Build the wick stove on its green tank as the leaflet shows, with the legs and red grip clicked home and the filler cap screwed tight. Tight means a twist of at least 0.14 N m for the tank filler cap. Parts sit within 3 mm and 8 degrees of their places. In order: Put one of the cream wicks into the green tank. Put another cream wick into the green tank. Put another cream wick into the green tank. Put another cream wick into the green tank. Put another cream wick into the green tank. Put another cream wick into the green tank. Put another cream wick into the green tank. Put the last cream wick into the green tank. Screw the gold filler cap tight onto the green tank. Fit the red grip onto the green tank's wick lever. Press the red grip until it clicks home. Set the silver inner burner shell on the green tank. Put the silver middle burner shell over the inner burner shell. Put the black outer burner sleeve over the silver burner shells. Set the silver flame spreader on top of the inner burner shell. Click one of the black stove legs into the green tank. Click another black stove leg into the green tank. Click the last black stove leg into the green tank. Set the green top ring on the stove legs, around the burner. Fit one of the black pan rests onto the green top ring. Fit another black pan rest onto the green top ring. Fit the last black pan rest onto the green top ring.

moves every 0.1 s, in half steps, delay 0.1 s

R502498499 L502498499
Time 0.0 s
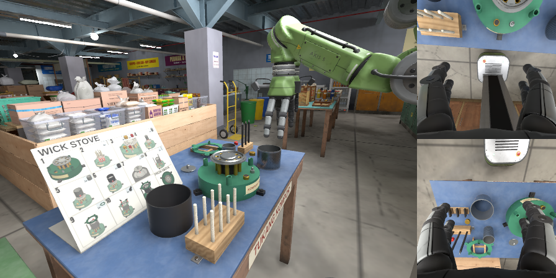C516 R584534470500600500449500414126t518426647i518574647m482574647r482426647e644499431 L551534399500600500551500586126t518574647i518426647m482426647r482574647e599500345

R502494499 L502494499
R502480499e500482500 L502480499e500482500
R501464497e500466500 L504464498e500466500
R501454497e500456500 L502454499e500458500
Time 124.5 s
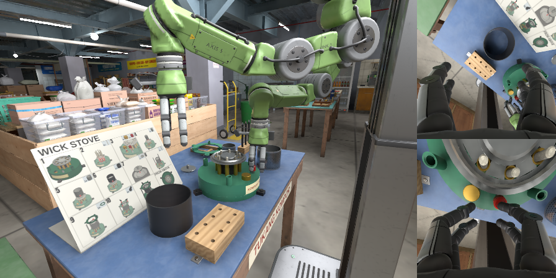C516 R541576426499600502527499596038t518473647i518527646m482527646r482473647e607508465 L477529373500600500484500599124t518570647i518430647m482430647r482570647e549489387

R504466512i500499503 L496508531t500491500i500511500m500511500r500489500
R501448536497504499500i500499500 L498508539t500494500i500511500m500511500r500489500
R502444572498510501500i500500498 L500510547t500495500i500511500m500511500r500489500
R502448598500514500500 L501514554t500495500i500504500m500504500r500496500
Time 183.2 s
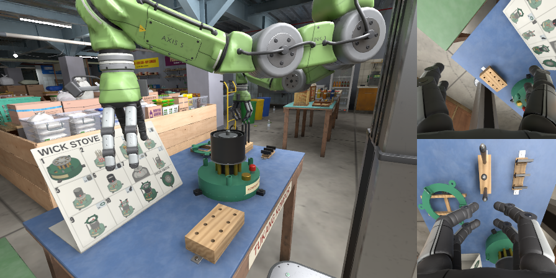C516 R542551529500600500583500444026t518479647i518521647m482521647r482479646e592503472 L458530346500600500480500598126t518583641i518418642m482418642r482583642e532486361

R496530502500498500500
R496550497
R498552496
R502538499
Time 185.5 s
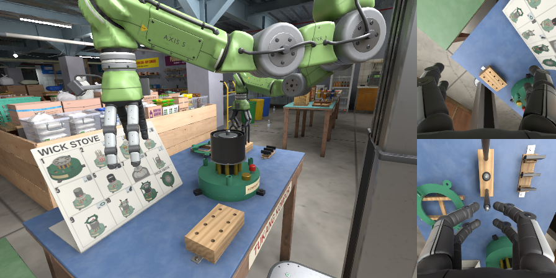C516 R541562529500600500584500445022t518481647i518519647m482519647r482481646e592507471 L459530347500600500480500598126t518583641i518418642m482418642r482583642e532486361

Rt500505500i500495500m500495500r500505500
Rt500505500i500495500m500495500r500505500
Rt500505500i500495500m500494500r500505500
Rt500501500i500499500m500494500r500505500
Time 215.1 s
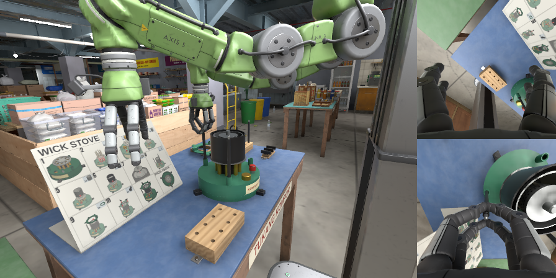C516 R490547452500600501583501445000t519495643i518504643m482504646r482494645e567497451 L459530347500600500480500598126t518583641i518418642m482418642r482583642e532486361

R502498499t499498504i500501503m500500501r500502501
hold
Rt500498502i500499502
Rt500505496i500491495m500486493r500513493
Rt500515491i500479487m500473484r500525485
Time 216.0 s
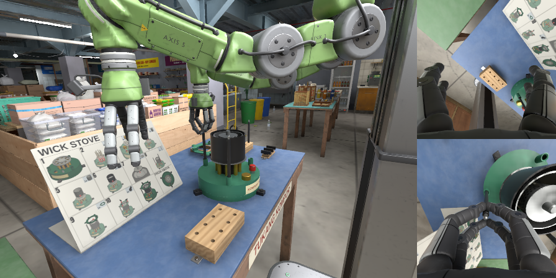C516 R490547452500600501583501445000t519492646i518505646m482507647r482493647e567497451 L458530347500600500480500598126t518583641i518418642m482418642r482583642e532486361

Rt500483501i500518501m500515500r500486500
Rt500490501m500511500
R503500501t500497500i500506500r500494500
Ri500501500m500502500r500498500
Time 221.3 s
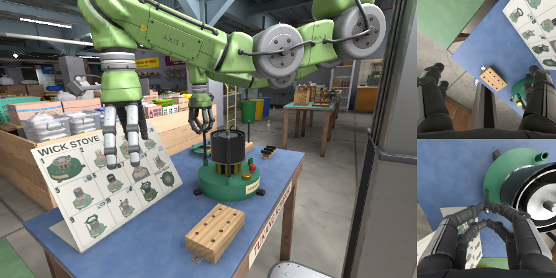C516 R490547452500600499583500445005t519491646i518512646m482504646r482495645e566497451 L458530347500600500480500598126t518583641i518418642m482418642r482583642e532486361

R501488502t500508496i500486494m500487494r500512494
Rt500499500i500501500m500500501r500500501
R501488502m500501500r500499500
Rt500498499i500500499m500501499r500499499
R502496499t500497500i500500499m500502499r500499499
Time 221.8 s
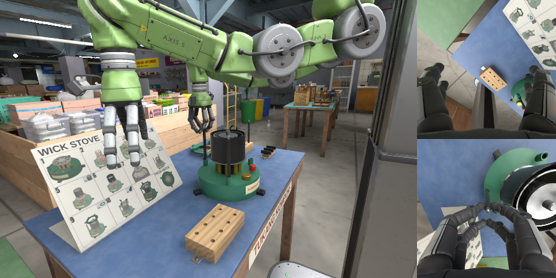C516 R489546452500600500583500445010t519490646i518515647m482506647r482493647e566496451 L458530347500600500480500598126t518583641i518418642m482418642r482583642e532486361

R502496499t500495500i500502499m500504499r500496499
R503492501t500492500i500507499m500512500r500489500
R504472503t500494501i500508500r500490501
R506450503i500505500m500509501r500492501
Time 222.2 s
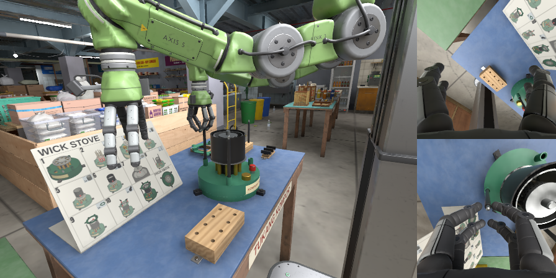C516 R489545452500600500583500445018t519484646i518518646m482511646r482488645e565496451 L458530347500600500480500598126t518583641i518418642m482418642r482583642e532486361

R510440510i500500501
R520444524i500497500
R539460551
R557476580
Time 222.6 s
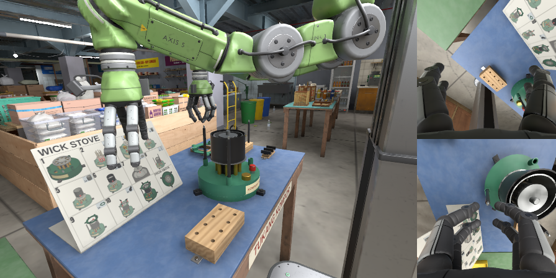C516 R491534454499600500583500445025t519480647i518521647m482519647r482481646e566491452 L458530347500600500480500598126t518583641i518418642m482418642r482583642e532486361

R568490600
R572500607
R573508606
R573512606
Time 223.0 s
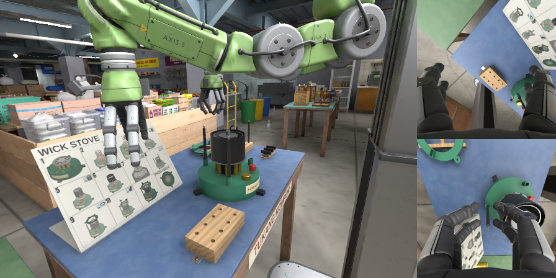C516 R505531476499600499583500445024t519480647i518520647m482520647r482480646e579491459 L459530347500600500480500598126t518583641i518418642m482418642r482583642e532486361

R572512604
R572514604
R573518606
R573518606
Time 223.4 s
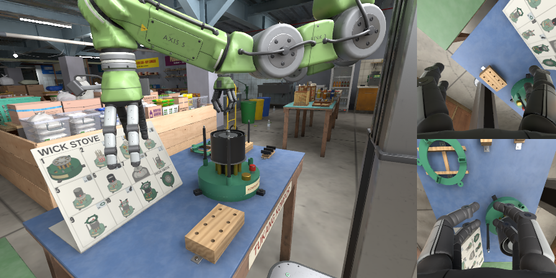C516 R518533494499600499583500445024t519480647i518520647m482520647r482480646e585492463 L458530347500600500480500598126t518583641i518418642m482418642r482583642e532486361

R572520604
R572520604
R572522604
R572524604
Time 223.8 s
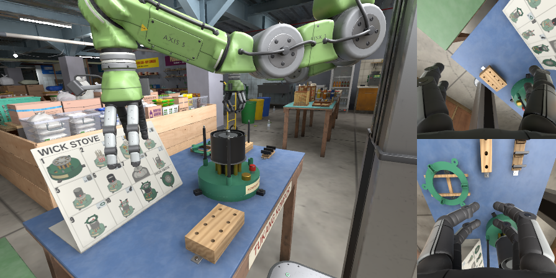C516 R532537516500600499583500445024t519480647i518520647m482520647r482480646e590493468 L459530347500600500480500598126t518583641i518418642m482418642r482583642e532486361

R572530604
R570532601
R563538591
R553546576
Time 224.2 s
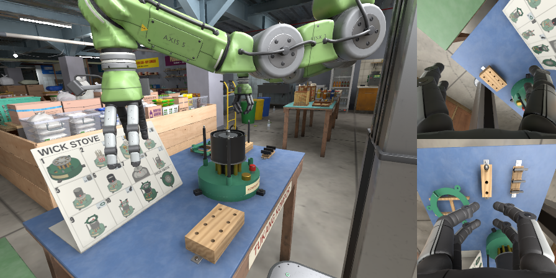C516 R546543537500600499583500445024t519480647i518520647m482520647r482480646e591494477 L459530347500600500480500598126t518583641i518418642m482418642r482583642e532486361

R535560547
R515570519
R504564503
R502546499
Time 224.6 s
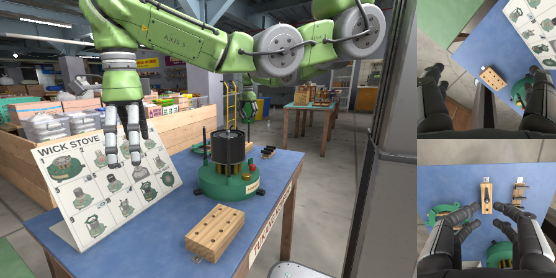C516 R554555548500600499583499445024t519480647i518520647m482520647r482480646e592497482 L459530347500600500480500598126t518583641i518418642m482418642r482583642e532486361

R501524497
hold
hold
hold
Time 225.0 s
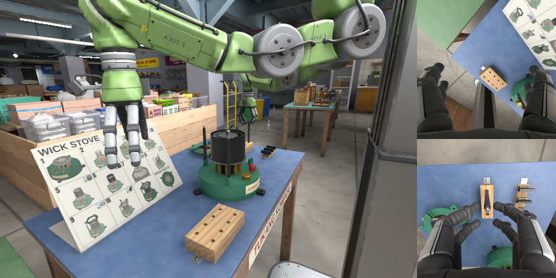C516 R554561548500600500583500445024t519480647i518520647m482520647r482480646e592500482 L459530347500600500480500598126t518583641i518418642m482418642r482583642e532486361

hold
hold
R501504497
hold
R501502497
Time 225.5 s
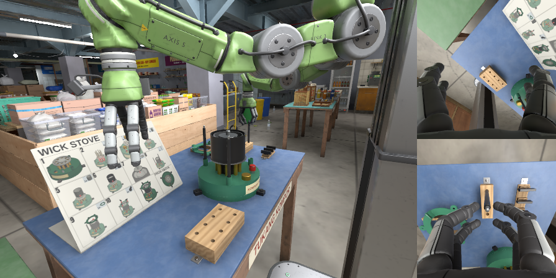C516 R554562548500600500583500445024t519480647i518520647m482520647r482480646e593500481 L459530347500600500480500598126t518583641i518418642m482418642r482583642e532486361

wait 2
Rt500506500i500495500m500495500r500504500
hold
Rt500506500i500495500m500495500r500504500
Rt500506500i500495500m500495500r500504500
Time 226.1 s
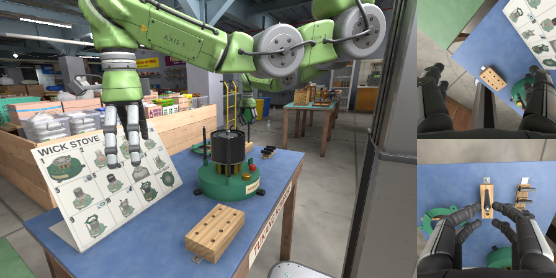C516 R554562548500600500583500445016t519485647i518517647m482517647r482483646e592500481 L459530347500600500480500598126t518583641i518418642m482418642r482583642e532486361

Rt500506500i500495500m500495500r500504500
Rt500506500i500495500m500495500r500504500
Rt500500499i500500499m500494499r500504500
Rm500494500r500504500
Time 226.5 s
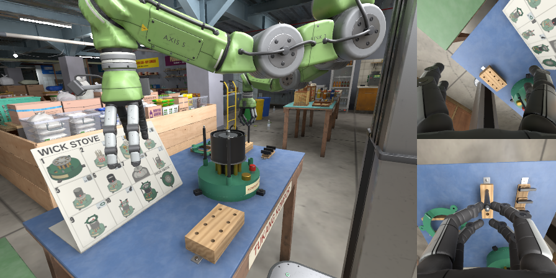C516 R554562548500600500583500445008t519490648i518514648m482511647r482487646e592500481 L459530347500600500480500598126t518583641i518418642m482418642r482583642e532486361

Rm500495500r500505500
Ri500499500r500505500
Ri500499500r500505500
Rt500505498i500493498m500492497r500507497
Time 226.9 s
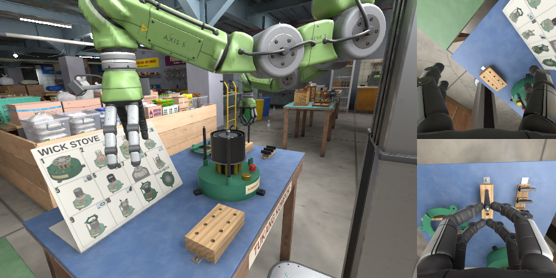C516 R554562548500600500583500445010t519489647i518515647m482506647r482492647e593500481 L459530347500600500480500598126t518583641i518418642m482418642r482583642e532486361

Rt500513494i500482492m500481490r500516491
Rt500512495i500484493m500482491
Ri500484493m500483491
Rt500511495m500482491r500516492
Ri500483492m500482490r500517491
Rt500512495i500482492m500481490
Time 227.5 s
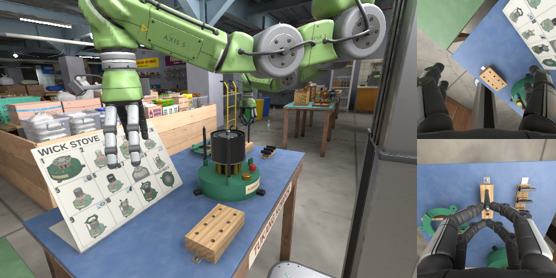C516 R554562548500600500583500445006t519491646i518513646m482504646r482494646e593500481 L459530347500600500480500598126t518583641i518418642m482418642r482583642e532486361

R502484499t500513494m500481489r500518490
R502456499i500481491m500480489r500519490
R500434496i500480491
R494422489500496500500t500515493i500478489m500478487r500521488
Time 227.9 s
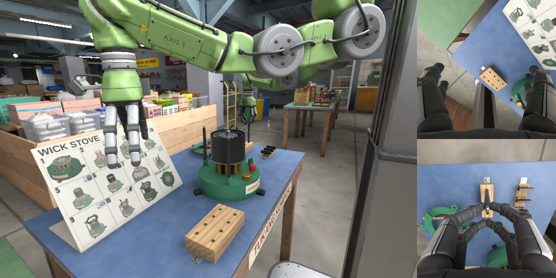C516 R554559548500600500583500445006t519491646i518513646m482504646r482494646e593499481 L459530347500600500480500598126t518583641i518418642m482418642r482583642e532486361

R478428471500490500500t500517491i500475487m500474484r500524486
R453440443500482500500t500519490i500472485m500471482r500527484
R436454416499474498500t500521488i500469482m500469479r500530481
R430462401499470498500t500522487i500467481m500467477r500532479
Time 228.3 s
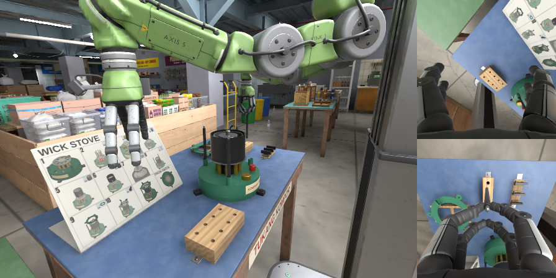C516 R549544542499600500587501451005t519491646i518512646m482504646r482494646e592494478 L459530347500600500480500598126t518583641i518418642m482418642r482583642e532486361

R435468389499468498500
R443474383498468501500
R452476378498468501500
R462478375497468499500
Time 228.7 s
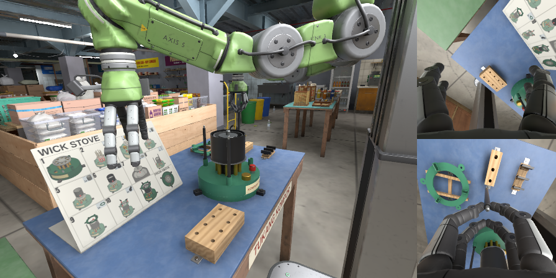C516 R535538520500600501596500471005t519492645i518512646m482503646r482494646e591492469 L458530347500600500480500598126t518583641i518418642m482418642r482583642e532486361

R476480372497466499500
R488484370498466501500
R502486369498468501500e536502458
R513486368497468499500e539504463
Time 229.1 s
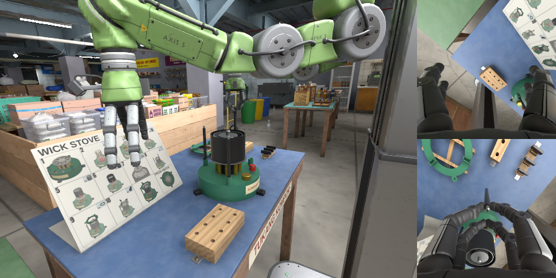C516 R529534494500600501600500494005t519492645i518512646m482503646r482494646e595491459 L458530347500600500480500598126t518583641i518418642m482418642r482583642e532486361

R525490370497466499500e546504468
R536494374497466499500e552508474
R543502379497468499500
R548510387497470499500
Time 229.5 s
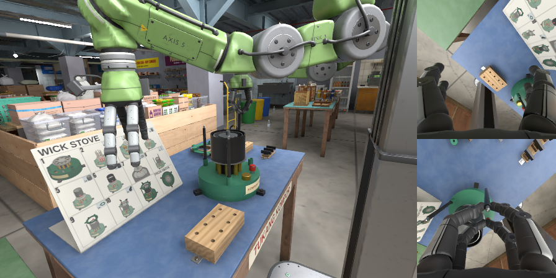C516 R533531467500600501598500518005t519492645i518512646m482503646r482494646e605493452 L458530347500600500480500598126t518583641i518418642m482418642r482583642e532487361

R544522413497476499500
R532532446497484499500
R516530475
R507516492497498499500
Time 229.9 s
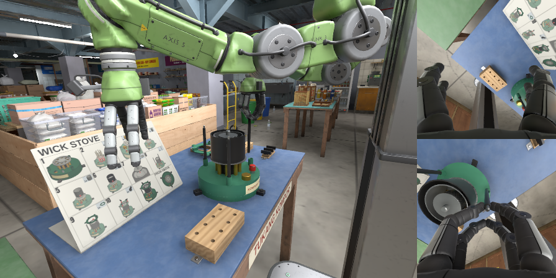C516 R541535449500600501594500534005t519492645i518512646m482503646r482494646e615496451 L459530347500600500480500598126t518583641i518418642m482418642r482583642e532487361

hold
hold
hold
hold
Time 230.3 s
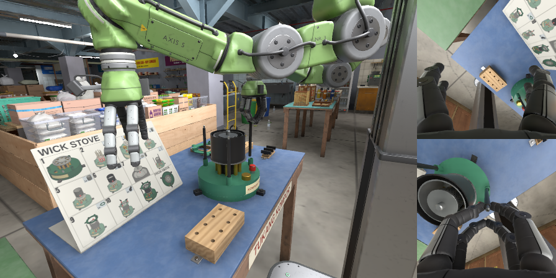C516 R541538448500600500594500535005t519492645i518512646m482503646r482494646e615498451 L458530347500600500480500598126t518583641i518418642m482418642r482583642e532487361

hold
R504498500
hold
hold
hold
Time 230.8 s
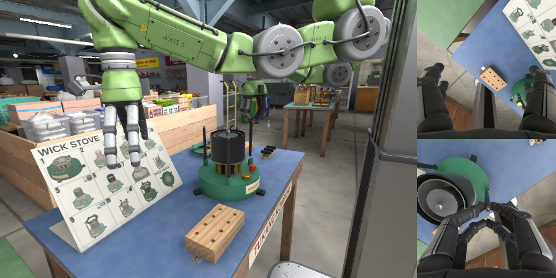C516 R542537448500600500594500535005t519492645i518512646m482503646r482494646e615497451 L458530347500600500480500598126t518583641i518418642m482418642r482583642e532487361

R501500502498500496500
R501504502497500495500
R501512502
R500522500
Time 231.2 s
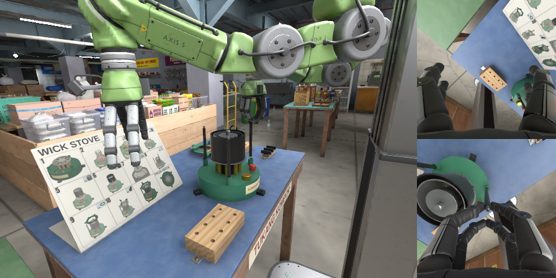C516 R542538448502600499594498535005t519492645i518512646m482503646r482494646e614497451 L458530347500600500480500598126t518583641i518418642m482418642r482583642e532487361

R503528501
R503528501
R503526501
R502526499
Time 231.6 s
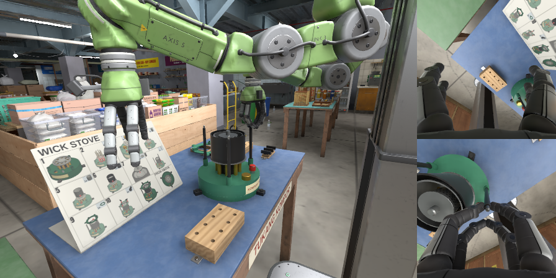C516 R541543448503600499594498535005t519492645i518512646m482503646r482494646e614500451 L458530347500600500480500598126t518583641i518418642m482418642r482583642e532487361

R504528500
R503526501
R504518500
hold
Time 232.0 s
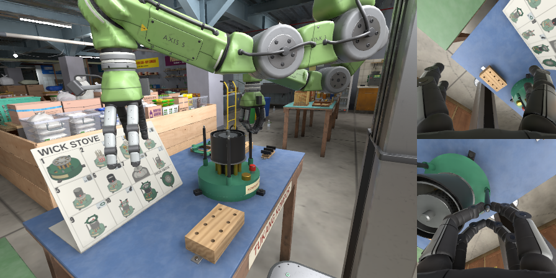C516 R541548448502600498594499535005t518493645i518514646m482503646r482494646e615503451 L459530347500600500480500598126t518583641i518418642m482418642r482583642e532487361

R501500506
R501488506
R501488506
hold
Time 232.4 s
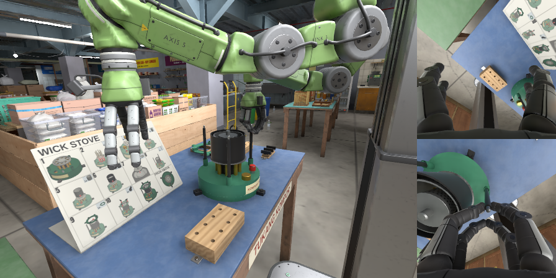C516 R542547447503600499594498535005t518492645i518513646m482503646r482494646e615503451 L459530347500600500480500598126t518583641i518418642m482418642r482583642e532487361

hold
hold
R500490504t500512494i500482492m500482490r500517491
Rt500501500i500501500m500499500r500501500
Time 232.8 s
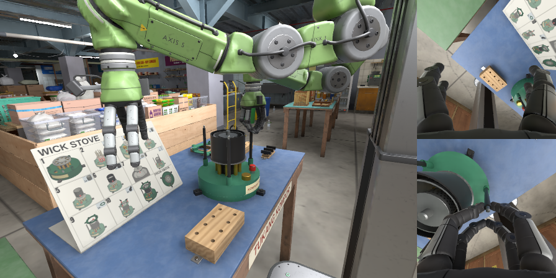C516 R542547447503600498594498535005t518492645i518513646m482503646r482494646e615502451 L458530347500600500480500598126t518583641i518418642m482418642r482583642e532487361

R500490504t500499500m500501500r500499500
R500490504i500501500m500501500r500499500
R501492502t500499499i500501499m500501499r500499499
Rt500498499i500501499m500502499r500498499
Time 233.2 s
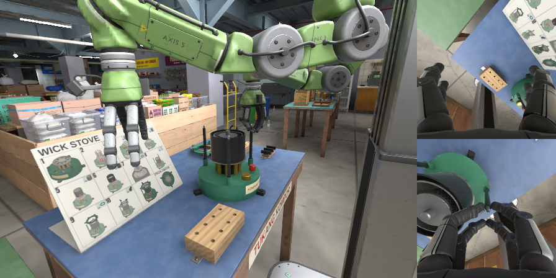C516 R541546448503600498594498535010t518490646i518516647m482506647r482491646e615502451 L458530347500600500480500598126t518583641i518418642m482418642r482583642e532487361

R503496501t500490500i500508499m500512500r500490500
R503492501t500491501m500513501
R503470501i500505500r500492501
R503448501i500500501m500505500
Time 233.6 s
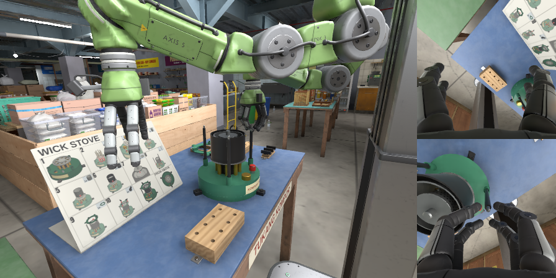C516 R541545448502600499594498535024t518482646i518522646m482514646r482484646e615501451 L458530347500600500480500598126t518583641i518418642m482418642r482583642e532487361

R499444512500504500500i500497500
R493458529500510500500i500497500r500499500
R481492558500518500500m500501500
R472524586500526500500
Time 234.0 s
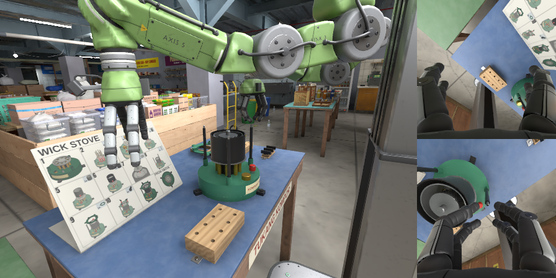C516 R540535451502600499595499532025t518480646i518521647m482519647r482481647e613495450 L459530347500600500480500598126t518583641i518418642m482418642r482583642e532487361

R467548602500532500500e461520508 Le500498500
R463560609503536501500
R463568609504536503500
R465570608504534503500
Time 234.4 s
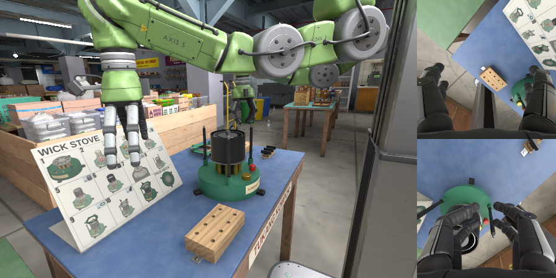C516 R532545473503600498600498508024t518480646i518520646m482520647r482480647e602501453 L458530347500600500480500598126t518583641i518418642m482418642r482583642e532487361

R467570607504534503500
R465572608504534503500
R464572606504534503500
R466572605504534503500
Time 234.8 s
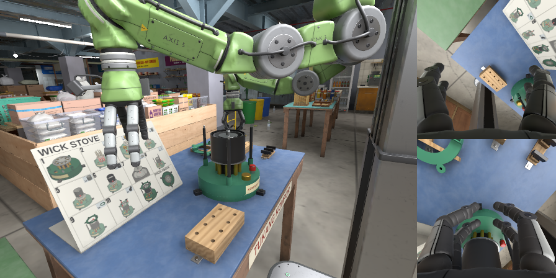C516 R526558492502600498599497486024t518480646i518520646m482520647r482480647e593505459 L458530347500600500480500598126t518583641i518418642m482418642r482583642e532487361

R466572605505534504500
R465572603505534504500
R464572601505534504500
R467568598505532504500
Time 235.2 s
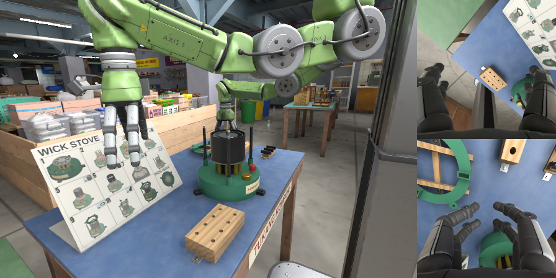C516 R518574514502600498593498463024t518480646i518520646m482520647r482480647e581507471 L458530347500600500480500598126t518583641i518418642m482418642r482583642e532487361

R473554581504526503500
R480536556502520504500
R490518528
R499506510504504503500
